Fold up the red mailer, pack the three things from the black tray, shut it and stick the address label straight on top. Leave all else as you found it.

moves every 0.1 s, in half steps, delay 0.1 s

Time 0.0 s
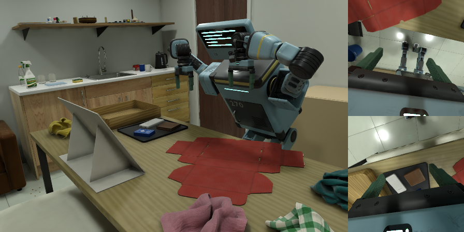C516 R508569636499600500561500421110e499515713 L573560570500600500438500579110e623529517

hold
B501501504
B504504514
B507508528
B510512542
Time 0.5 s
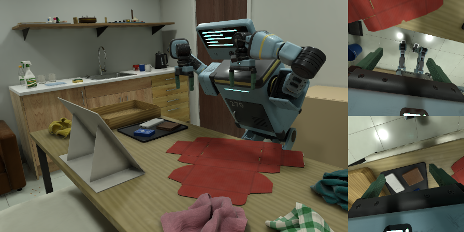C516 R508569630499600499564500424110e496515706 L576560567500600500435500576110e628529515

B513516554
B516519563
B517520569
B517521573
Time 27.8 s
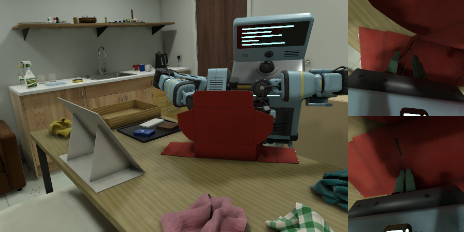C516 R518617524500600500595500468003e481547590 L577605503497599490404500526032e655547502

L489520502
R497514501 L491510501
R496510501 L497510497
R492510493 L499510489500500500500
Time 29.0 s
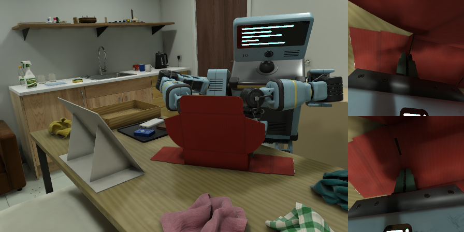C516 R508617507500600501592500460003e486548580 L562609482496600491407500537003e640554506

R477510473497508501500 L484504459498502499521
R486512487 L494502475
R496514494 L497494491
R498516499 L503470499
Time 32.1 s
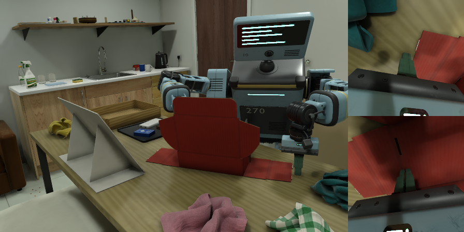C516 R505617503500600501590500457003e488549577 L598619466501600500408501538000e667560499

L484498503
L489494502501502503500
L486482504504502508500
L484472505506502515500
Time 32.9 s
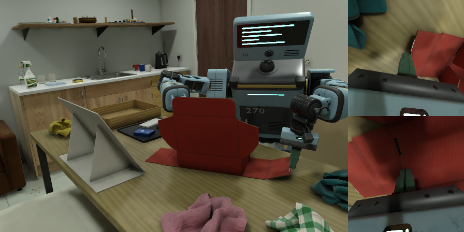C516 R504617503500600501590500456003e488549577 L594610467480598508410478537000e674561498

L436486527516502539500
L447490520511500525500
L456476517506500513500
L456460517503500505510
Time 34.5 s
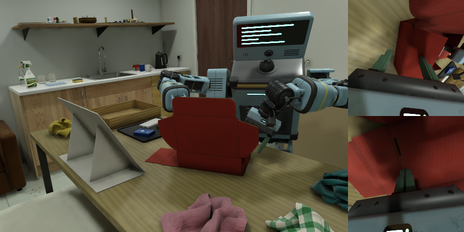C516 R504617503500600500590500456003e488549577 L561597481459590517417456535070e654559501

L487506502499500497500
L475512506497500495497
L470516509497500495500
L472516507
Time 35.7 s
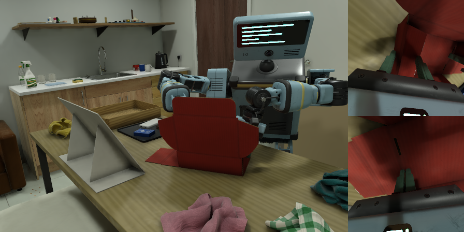C516 R504617503500600500590500456003e488549577 L555607483473596491410478538045e645556504

L514536490458496488490
L520538486460498488490
L524540485467498491490
L527542482477498494490
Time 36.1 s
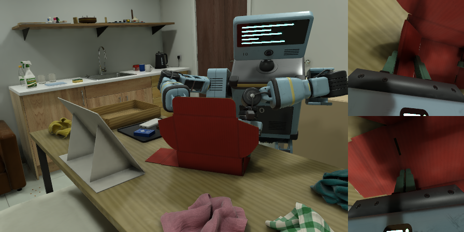C516 R504617503500600500590500456003e488549577 L555607483476587457408494540041e645548505

L527542482487498494500
hold
hold
L523540482501496485500
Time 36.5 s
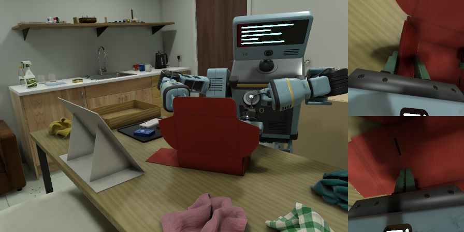C516 R504617503500600499590500456003e488549577 L556607483473582450409494541039e646548505

L523538482501496485490
hold
hold
hold
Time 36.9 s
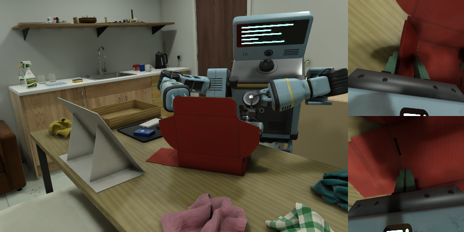C516 R505617503500600499590500456003e488549577 L556608483474582450409495540037e646548505

hold
L520534484502496488490
L520534484
hold
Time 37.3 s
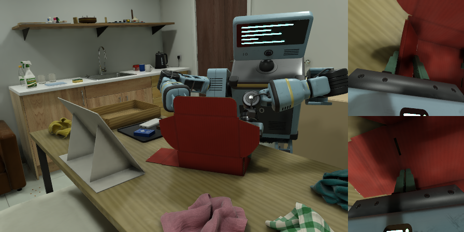C516 R505617503499600499590500456003e488549577 L556608483474583450409496540035e646548505

hold
hold
L518530483501498492490
L518530485
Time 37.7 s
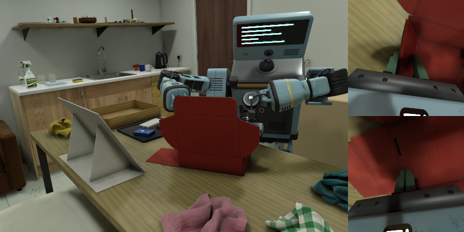C516 R505617503499600499590500456003e488549577 L556609483475583450408497540034e646548505

hold
hold
L518528485503496491490
hold
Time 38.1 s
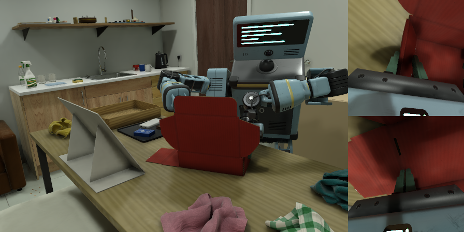C516 R505617503499600499590500456003e488549577 L557609482475582449409497540032e646548505

L515526486
hold
L515524486501498492490
hold
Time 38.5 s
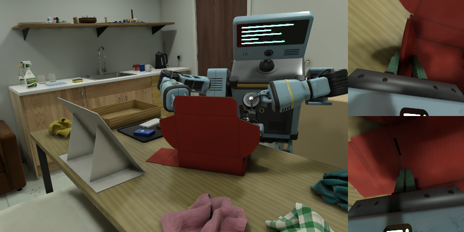C516 R505617503499600499590500456003e488549577 L557609482476583450408497540030e646549505

L513522487500498494490
L513522487502498494490
L513522487502498494490
hold
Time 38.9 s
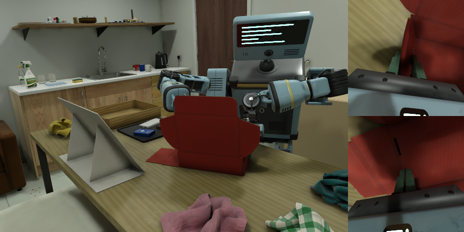C516 R505617503499600499590500456003e488549577 L557610482476583450408498540027e646549505

hold
hold
L510518489502498494490
hold
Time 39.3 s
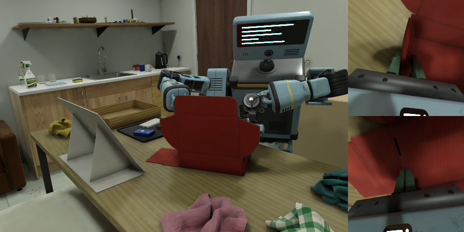C516 R505617503499600499590500456003e488549577 L557610482476583450408498540025e646549505

L508518488501498496490
L508516488501498496490
L508516488501498496490
Le497498501
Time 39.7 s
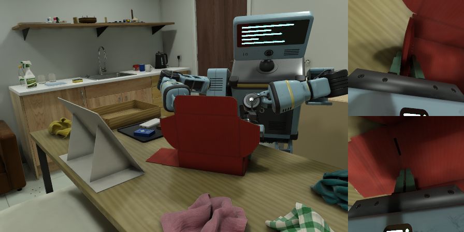C516 R505617503499600499590500456003e488549577 L558610482477583450408498539021e646549505

hold
L506514489501500496490
hold
L505512491501498496491
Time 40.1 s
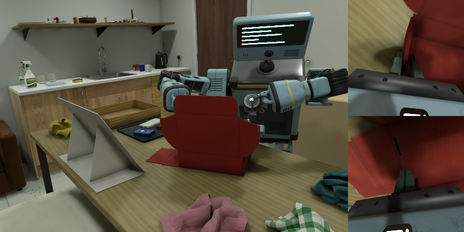C516 R505617503499600499590500456003e487549577 L558611482477583450408498539018e646548505

L504512493501498496491
L503512492501500498491
hold
L500510494501500498493
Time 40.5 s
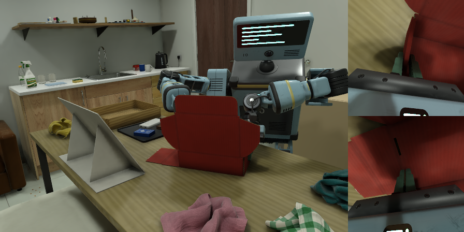C516 R505617503499600499590500456003e487549577 L559611481478584450408499539014e646548505

L500510494501500498494
L497510495501500498495
L497510495501500498495
L497510495500500500495
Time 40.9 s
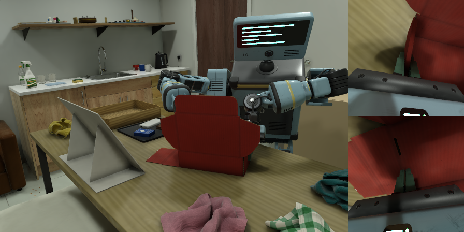C516 R505617503499600499590500456003e487549577 L559611481479584450408500539009e646548505

R498514499503500499517
R498510499
R497504501
R504488506
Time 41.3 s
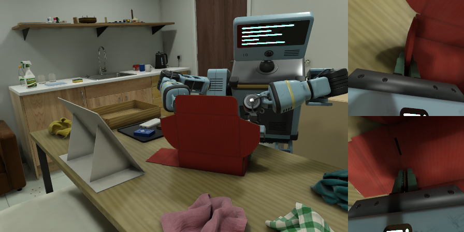C516 R504617503499600499590500455016e487549578 L559611481479584450408500539008e646548505

R507468517
R504448531
R507438542501500498480
R508434551501498496500
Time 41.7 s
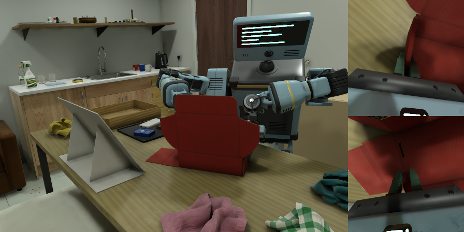C516 R505611507500600499590500456020e486545581 L559611481479584450408500539008e646548505

R510434558500494494500
R514444564497494491500
R519456568496494488500e470500570
R526478574496496486500e469512572
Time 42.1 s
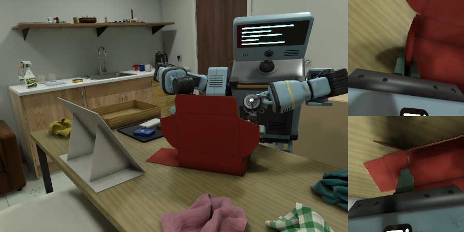C516 R508596521505600497591495459000e480540598 L559611481479584450408500539008e646548505

R533500579496498486500e472520571
R534514573496500488500e476526566
R529522558498500489500
R516546533498500489500
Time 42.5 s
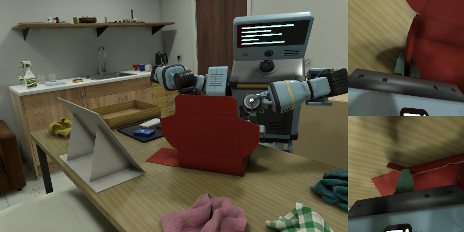C516 R514595535512599494591486461000e475544609 L559611481479584449408500539008e646548505

R501570509497500491500
R473564493
R442540485499500497500
R431520468
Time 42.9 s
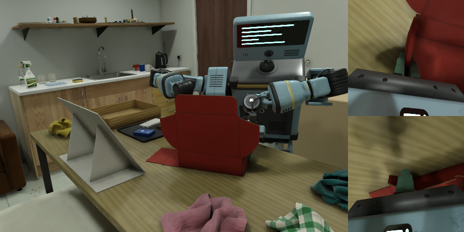C516 R514607539518598492590480461000e473550615 L559611481479584449408500539008e646548505

R437508449
R460508430e511494442
R481510420e517496425 L499508497
R508512420
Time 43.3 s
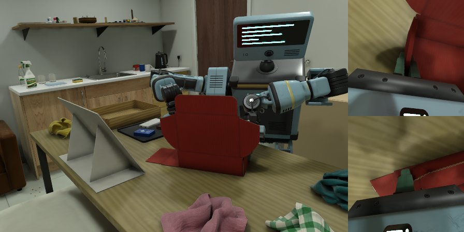C516 R502608529519598491590479462000e474550609 L559611481479584449408500539008e645548505

R535512427
R558514446
R572506467
R571498495
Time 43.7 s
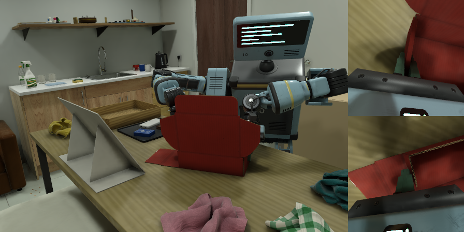C516 R508609515519598492590479461000e479548594 L559611481480584449408501538008e645548505

R564498517
R540500520500500500500
hold
R477500488e499508497
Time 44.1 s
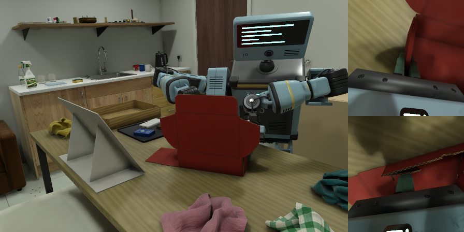C516 R521609516519598492590479461000e480545592 L559611481479584450408500539008e646548505

R443500470e498518493
R420502486
R411502514
R404502529501500503500
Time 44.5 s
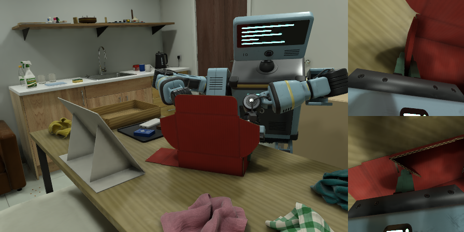C516 R511609513519598492590479461000e480548592 L559611481479584449408500539008e646548505

R399502529502500507500
R397502524504500512500
R394504521508500515500e494508513
R397506518509500518500
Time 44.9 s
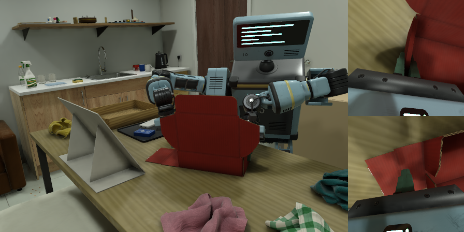C516 R490609520515599493591484461000e476549600 L559611481479584449408500539008e646548505

R408508517508500520500
R426508513505500516500
R444510509504500512500
R467522504
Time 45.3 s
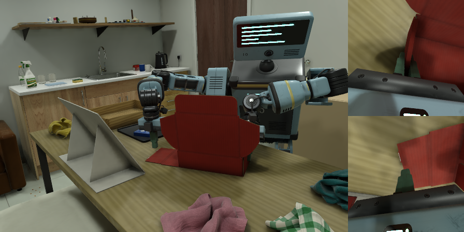C516 R469611524502600499592498460000e476550601 L559611481479584449408500539008e646548505

R487534502
R496534501
R498526499
R500518500
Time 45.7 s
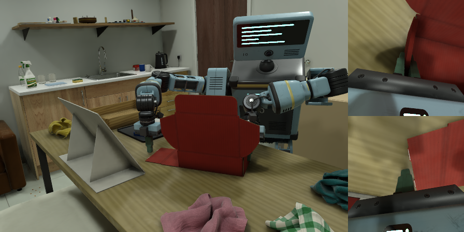C516 R466617525500600500592500460000e476552601 L559611481479584449408500539008e646548505

R500512500
hold
hold
R508506494
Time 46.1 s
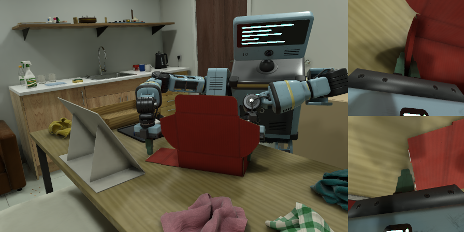C516 R466618525500600500592500460000e476552601 L559611481479584449408500539008e646548505

R516506489
R520504486
R515502486
R509498492
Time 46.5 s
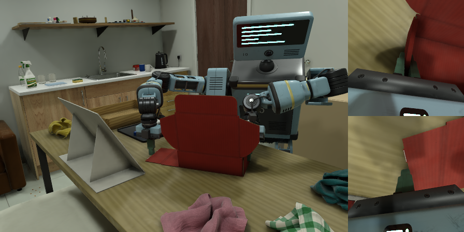C516 R468618523499600500592501460000e476551599 L559611481479584449408500539008e645548505

R509494492
R511484493496498492500
R513472492494498485500e497504509
R521464488488500473500
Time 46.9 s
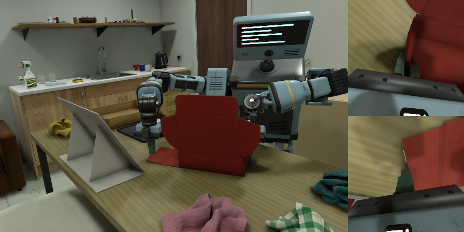C516 R468616523502600499592498461000e476551599 L559611480479584449408500539008e646548505

R528462486484500461500
R542464481480500453500
R555472474480500453500
R562486472484498461500
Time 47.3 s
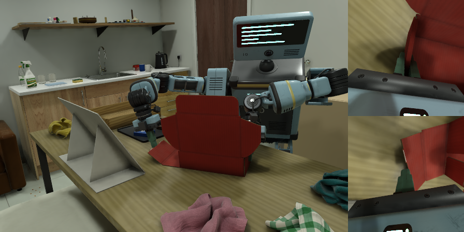C516 R473607521528595487587469462000e475553602 L560611480479584449408501538008e646548505

R560500474490498473500
R547480480494500487500
R544458481497500495510
R545456479499500497509
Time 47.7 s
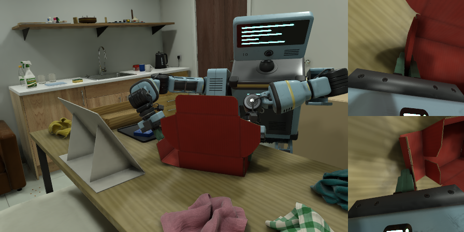C516 R484603516542589482582454465000e475554602 L559611480479584449408500539008e646548505

R543464479501500498525
R541476480
R540486482500500500534e505498485
R537496483499500502500
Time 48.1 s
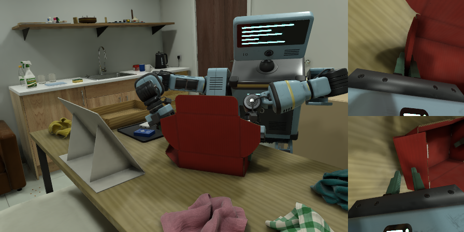C516 R493596512543589482581453465034e476550599 L559611480479584449408500539008e646548505

R537500483501500503529
R542504482503500505500
R540506482
R525504489
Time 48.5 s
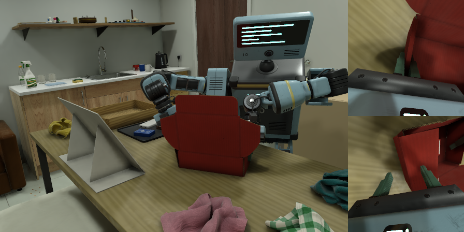C516 R502596508541590483582456465070e478549596 L559611480479584449408500539008e646548505

R508502496
hold
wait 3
R498502499
hold
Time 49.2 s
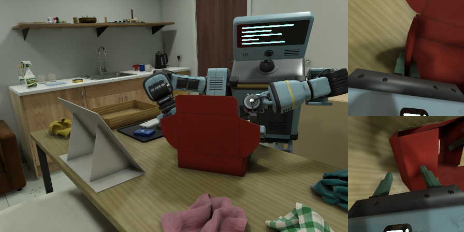C516 R504596507541590483582456465070e478549594 L559611480479584449408500539008e646548505

hold
R508508494501500504500
R520514490502500507497
R527516488503500505500
R525514487501500503494
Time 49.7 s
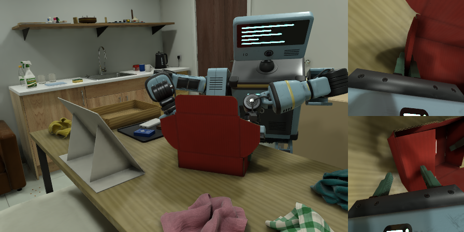C516 R506598506538591483584458464067e479548593 L559611480479584449408500539008e646548505

R523516489499500502500
R520518490499502504496
R511526493497504516500
R499534496493506527494
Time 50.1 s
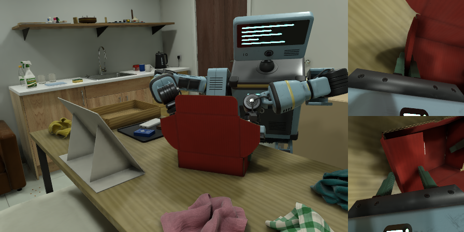C516 R511601504535592482584461463060e480548591 L559611480479584449408500539008e646548505

R492538497490506537500
R491544497487508540489e502492501
R486534497482508540500
R486530497478506539490
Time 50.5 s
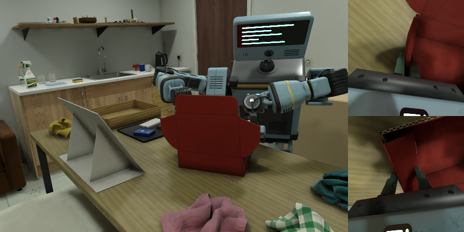C516 R509608504508596473590482461043e481545591 L559611480479584449408500539008e646548505

R481518500475502538490
R481512500474502533490
R477510501477502524483
R477506501480502514490
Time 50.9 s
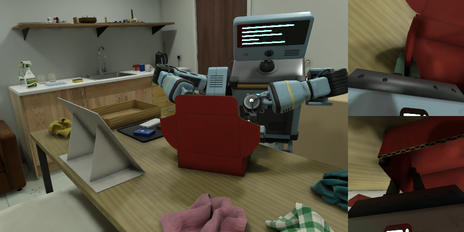C516 R506611504482588456592499461024e481542593 L559611481479584449408500539008e645548505

R483504501487500506490
R487504500497502503491
R490502499501502503483 L501508498
hold
